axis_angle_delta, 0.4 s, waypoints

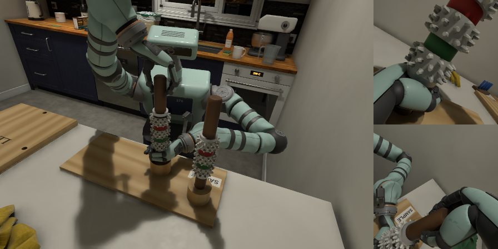R 577 18 1164, -4 1 -100, 10 99 1, 23, tips 12 21 104, 18 57 105, 4 57 105. L 567 -28 956, 0 -99 -16, -100 0 0, 0, tips 18 -51 90, 19 -32 64, 5 -27 62. Base. Camera 1020 103 1360, -84 -2 -54, -8 99 8

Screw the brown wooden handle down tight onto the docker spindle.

right position: 0.0 -0.1 -0.1; rotation: -0.04 0.01 -1.00 32.7; gripper: 0.8; thumb: 0.2 1.5 -0.4; index: 0.0 -1.2 -0.3; middle: 0.0 -0.5 -0.1
left position: 0.0 0.0 0.0; rotation: 0.89 -0.26 -0.38 0.6; thumb: 0.4 -1.8 -1.6; index: -0.1 0.2 -0.2; middle: 0.0 0.0 -0.3
base: 0.0 0.0 0.0
